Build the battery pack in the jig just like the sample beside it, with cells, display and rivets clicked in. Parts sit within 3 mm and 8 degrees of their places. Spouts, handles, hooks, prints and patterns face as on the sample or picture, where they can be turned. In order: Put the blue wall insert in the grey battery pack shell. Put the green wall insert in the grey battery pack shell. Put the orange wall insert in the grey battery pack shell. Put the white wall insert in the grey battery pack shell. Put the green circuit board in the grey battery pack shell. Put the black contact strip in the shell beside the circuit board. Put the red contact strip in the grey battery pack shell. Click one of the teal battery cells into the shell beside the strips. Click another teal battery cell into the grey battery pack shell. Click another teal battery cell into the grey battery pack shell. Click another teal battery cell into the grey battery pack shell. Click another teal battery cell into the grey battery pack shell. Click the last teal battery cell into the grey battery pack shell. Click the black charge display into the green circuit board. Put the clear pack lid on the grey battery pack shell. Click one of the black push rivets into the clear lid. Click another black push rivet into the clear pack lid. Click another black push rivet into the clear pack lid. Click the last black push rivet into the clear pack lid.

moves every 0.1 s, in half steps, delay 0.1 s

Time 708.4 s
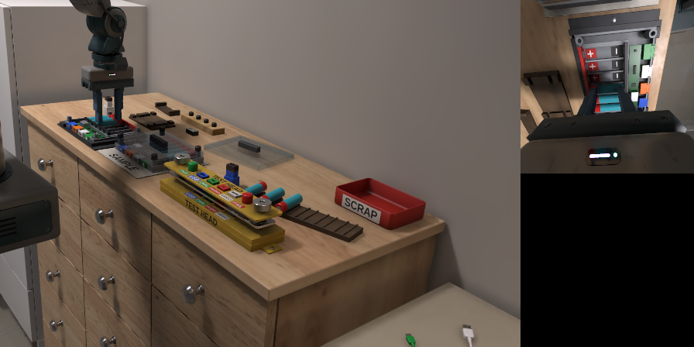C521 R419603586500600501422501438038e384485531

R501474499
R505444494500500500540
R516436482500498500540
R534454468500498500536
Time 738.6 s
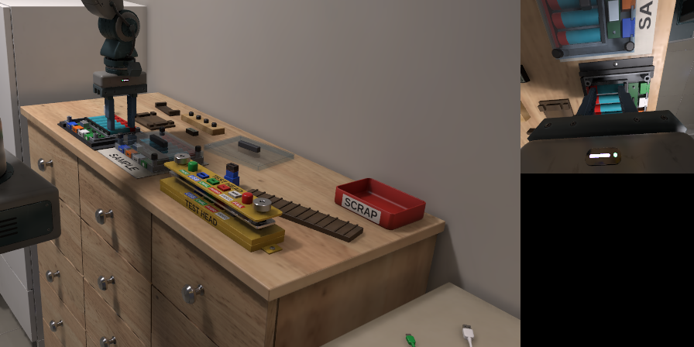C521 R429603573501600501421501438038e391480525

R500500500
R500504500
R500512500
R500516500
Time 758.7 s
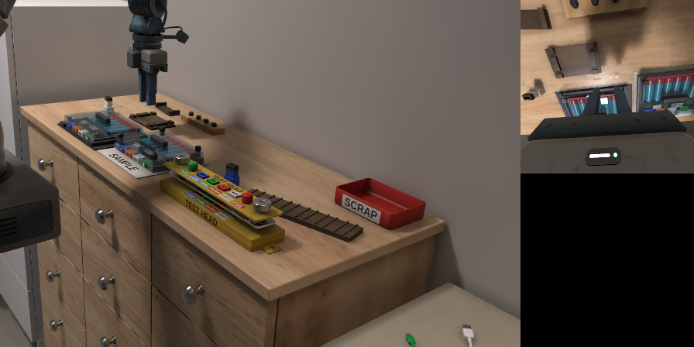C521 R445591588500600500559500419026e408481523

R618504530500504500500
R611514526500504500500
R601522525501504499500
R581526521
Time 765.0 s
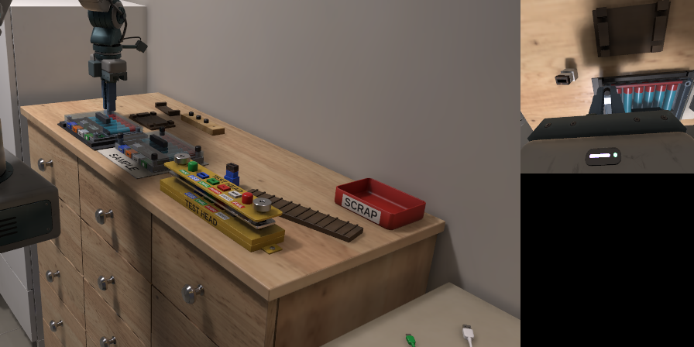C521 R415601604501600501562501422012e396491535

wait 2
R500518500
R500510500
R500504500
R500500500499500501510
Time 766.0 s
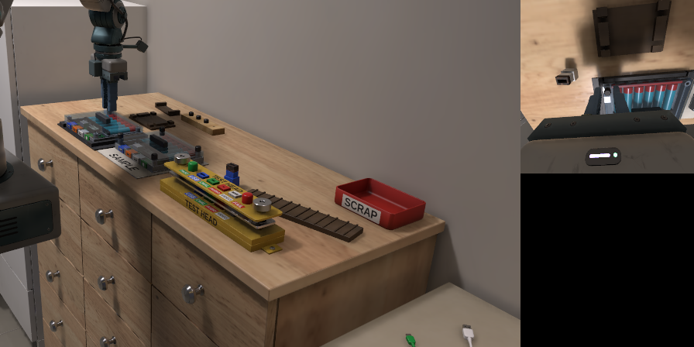C521 R415601604500600500562500422022e396491535

R501490499
R501476499
R503462500
R513454501501502499504
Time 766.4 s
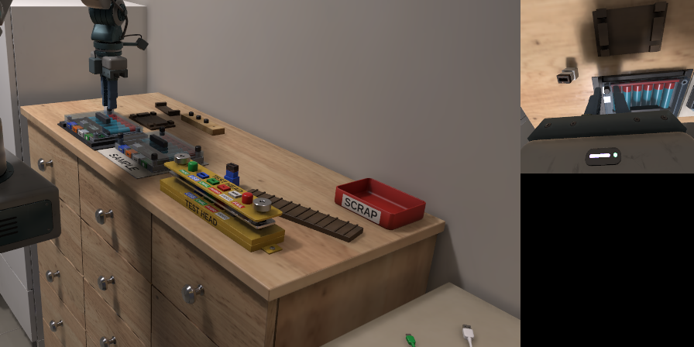C521 R415598604500600500562500422022e396490534

R537466501
R564484500500502500500
R591496500499504501500
R609500501500506500500
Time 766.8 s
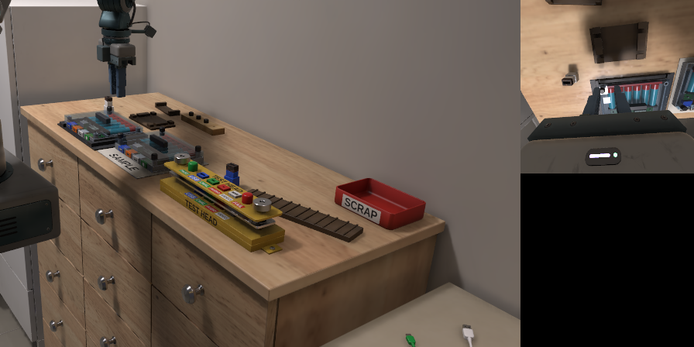C521 R423591604501600501561500421026e399487532

R620500500500506500500
R622502499500506500500
R620504500500506500500
R616506502
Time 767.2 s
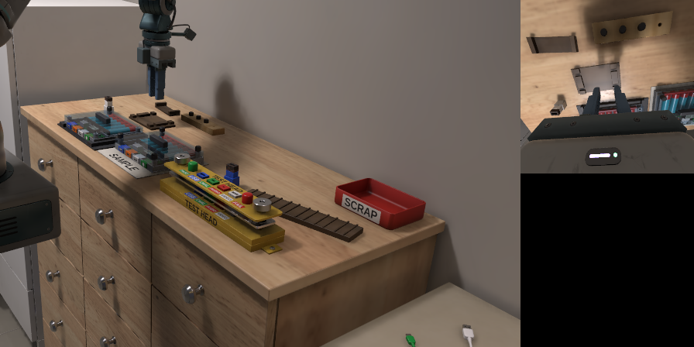C521 R448591604500600500558500418026e412493533

R605516500501504499500
R589524499501504499500
R562524499500504500500
R540520500
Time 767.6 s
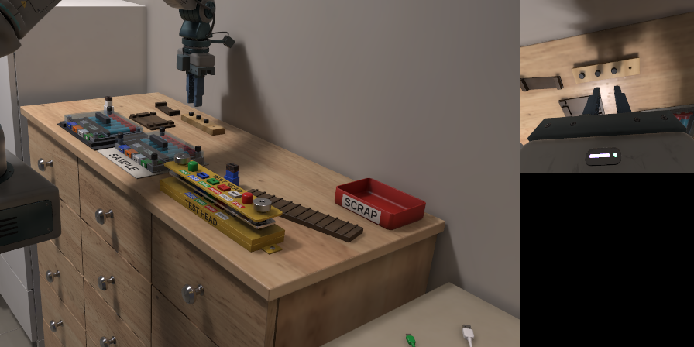C521 R471594603500600500555500416026e425503535

R520514502
R507506501
hold
hold
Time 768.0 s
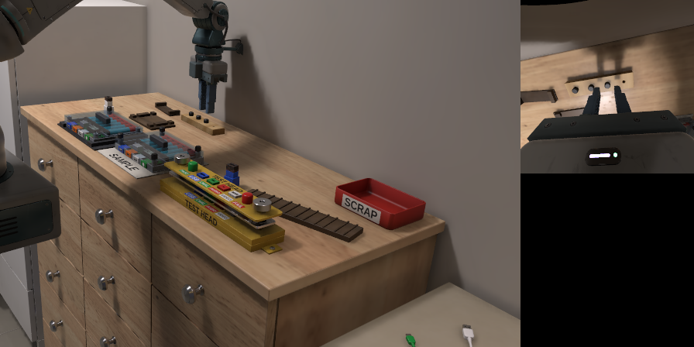C521 R476598604500600500554500416026e428508536

hold
R500508500
R500518500
R501528499
R501532499
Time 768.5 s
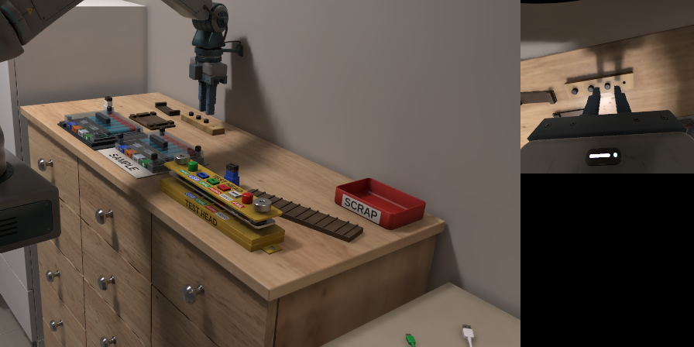C521 R476599604500600500554500416026e429508537

R500526500
R500514500
hold
R499500499500500500474
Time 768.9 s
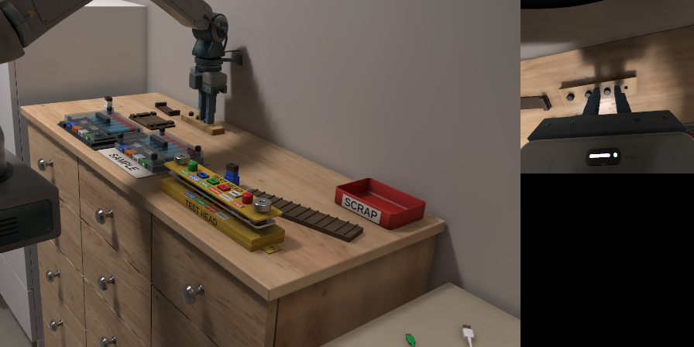C521 R477605603500600500554500416026e429511538

hold
hold
hold
R500498500
R500488500
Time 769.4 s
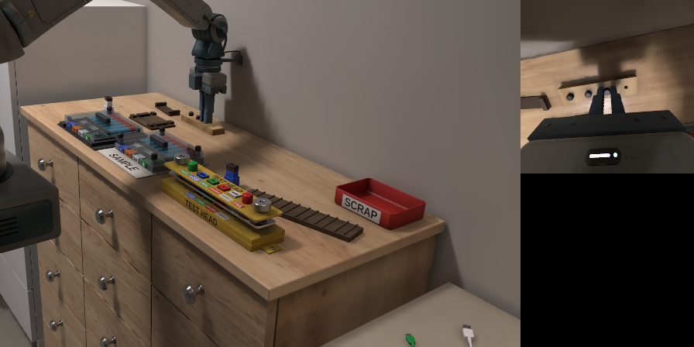C521 R476605603500600500554500416012e429511538

R500476500
R497454497
R491440492500498500500
R473448479
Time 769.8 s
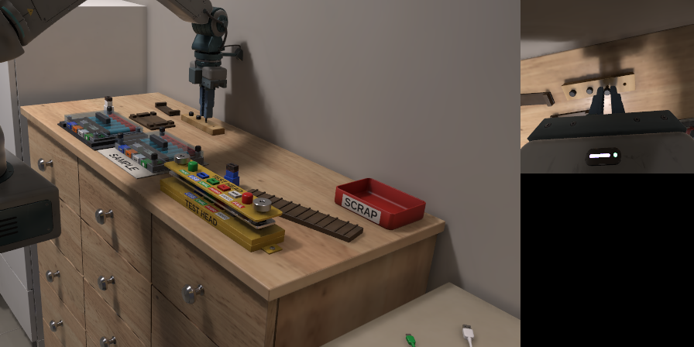C521 R476599603500600500554500416012e428508536

R454466462500496500500
R432482445500494500500
R415494433500494500500
R406500428499494501500
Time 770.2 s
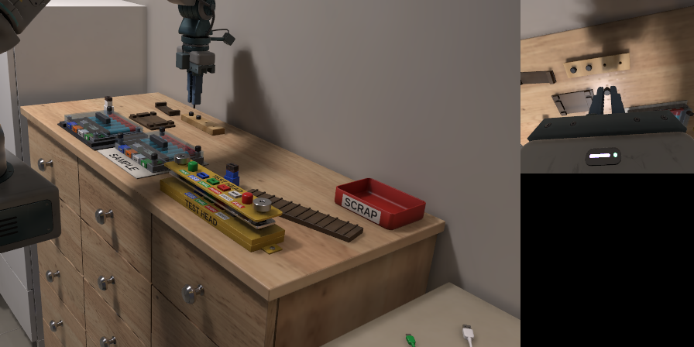C521 R467591596501600501557500418012e422494530

R408500426499494501500e444436458
R418504433499494501500e451450462
R430510443
R449516458497496500500
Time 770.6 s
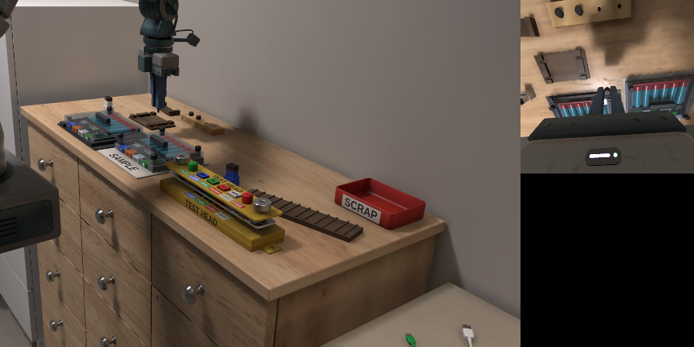C521 R447591581500600501560501420012e410479521

R466518472
R482512487500498500500
R494506495
hold
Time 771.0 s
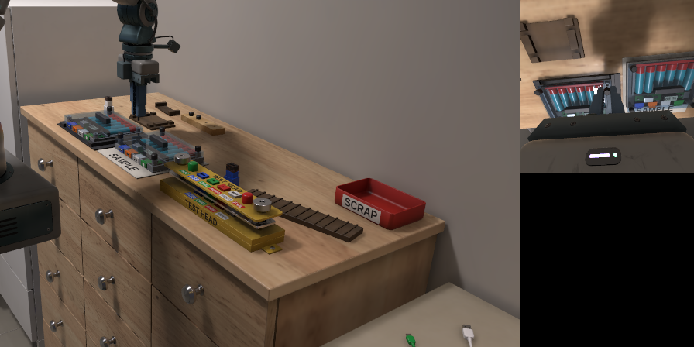C521 R439595575501600501562500422012e407476518

hold
hold
R500504500
R500508500
R500512500
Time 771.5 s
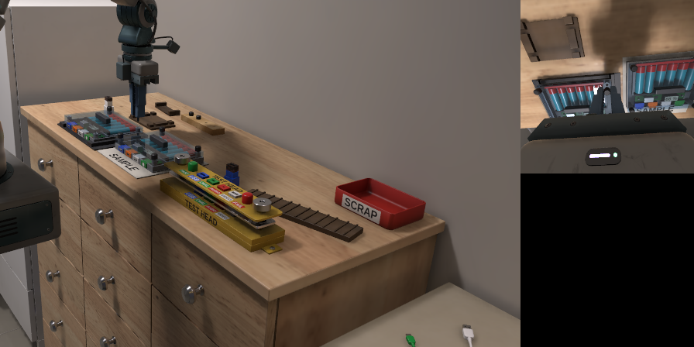C521 R439595574500600501562500422012e407476518

R500514500
R500512500
R500510500
R500510500
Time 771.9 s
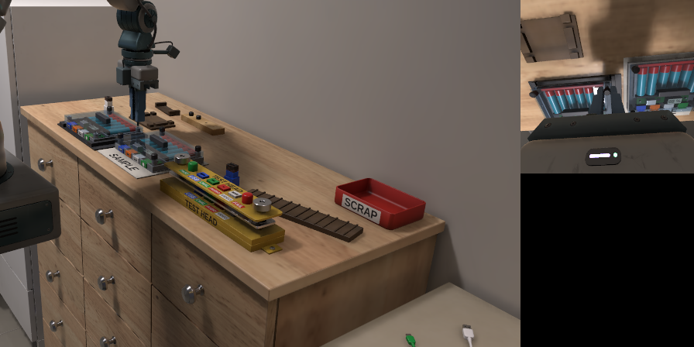C521 R439598574500600501562500422012e407478519

R500510500
R500510500
R500510500
R500512500
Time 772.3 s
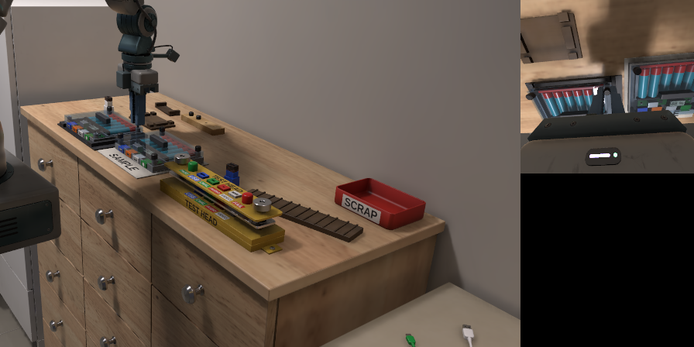C521 R438600574500600501562500422012e408479520

R501516499
R501524499
R500532500
hold
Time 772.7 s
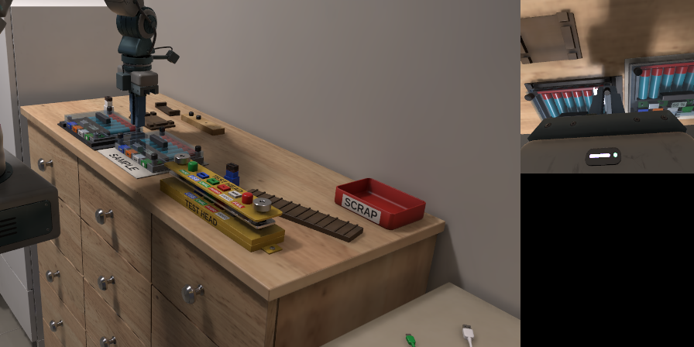C521 R439601574501600501562501422012e408479521

R500530500
hold
hold
R500520500
R500512500
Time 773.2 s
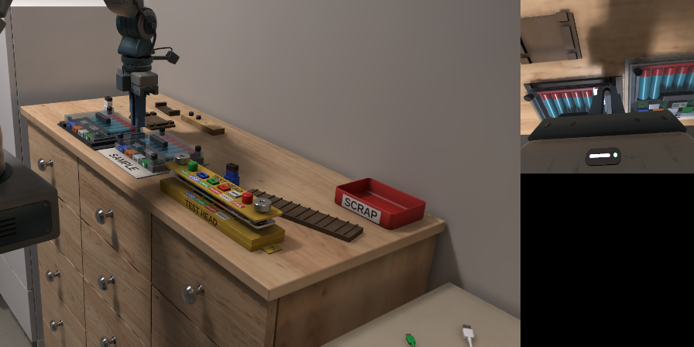C521 R439601574501600501562501422012e408479521

R500506500
R500500500500500500510
R500498500
hold
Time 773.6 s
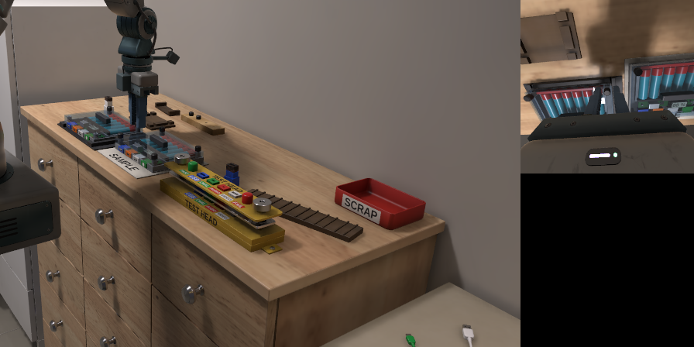C521 R439601574501600501562500422022e408479521

hold
R500498500
R500490500
R500478500
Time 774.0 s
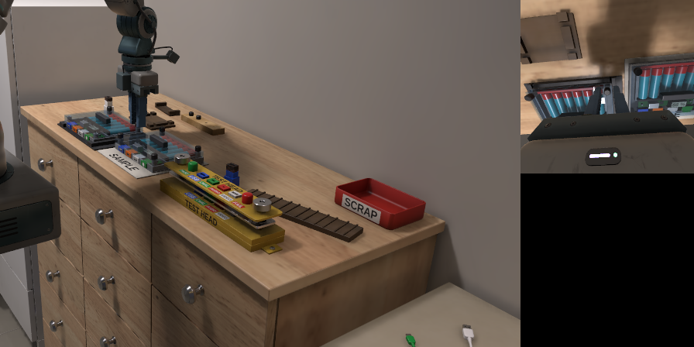C521 R439601574501600501562500422022e408479521

R503464503
R509460508500502500504
R523472526
R541488547499502501500
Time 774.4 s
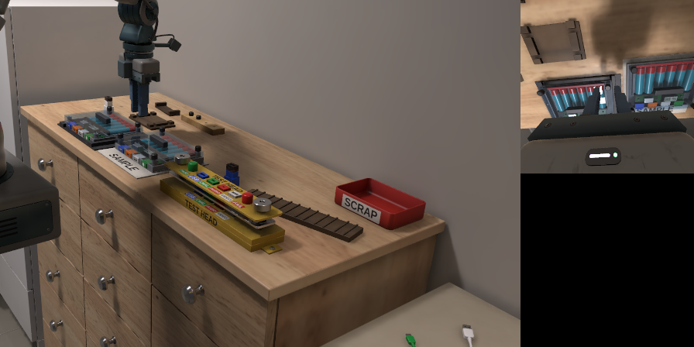C521 R440593576501600501562500421026e407476518

R561498567499504501500
R571500582500506500500
R577500588501506499500
R577504588500506500500
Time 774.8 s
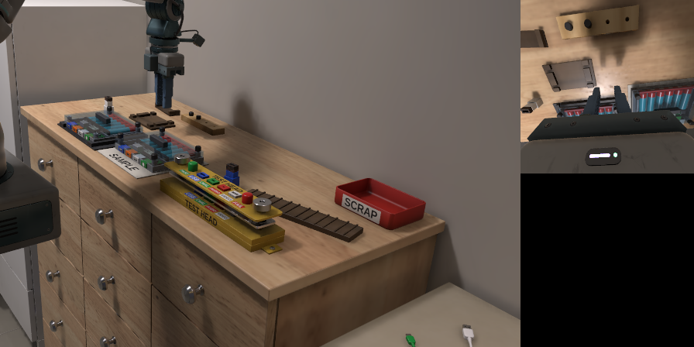C521 R453592591500600500559500419026e413485526

R571510579500506500500
R561516570501504499500
R544520553
R529522534501502499500
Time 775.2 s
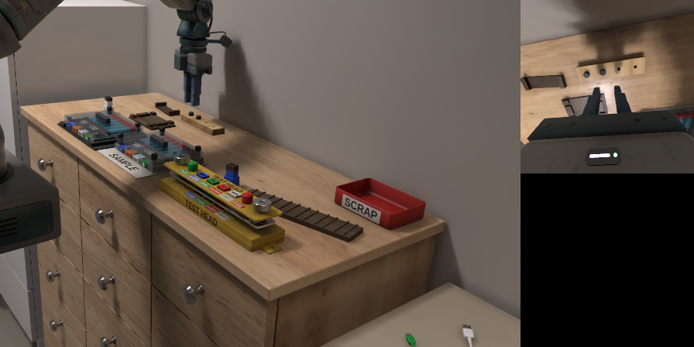C521 R468595607500600500556500417026e422503536

R515516519
R506508508
R501502501
hold
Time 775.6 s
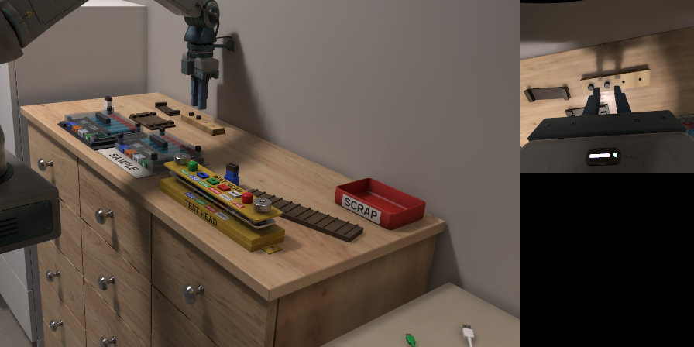C521 R471598611501600500555500417026e426512540

hold
hold
R500508500
R500516500
R500528500
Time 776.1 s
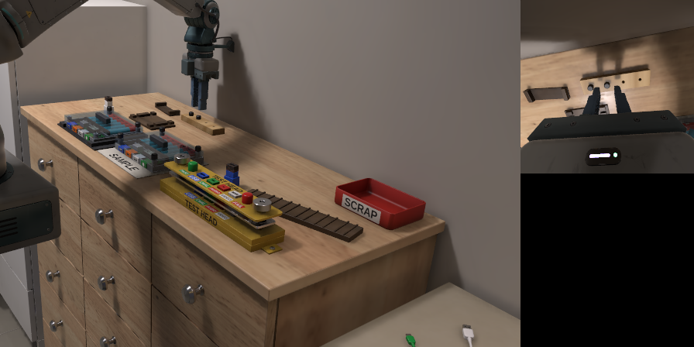C521 R471598610501600500555500417026e426512540

R500532500
R500524500
R500512500
R500504500
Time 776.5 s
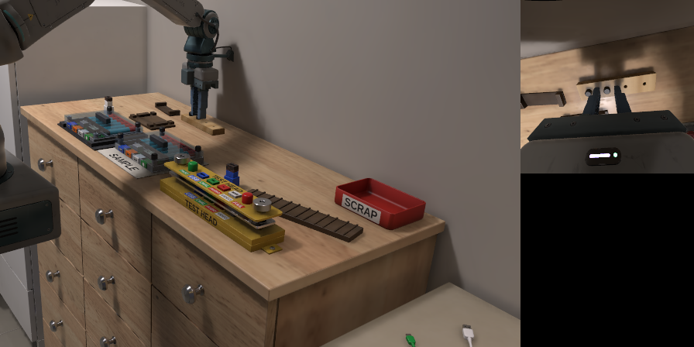C521 R471604610501600500555500417026e426515541

R500502500501500501474
hold
hold
hold
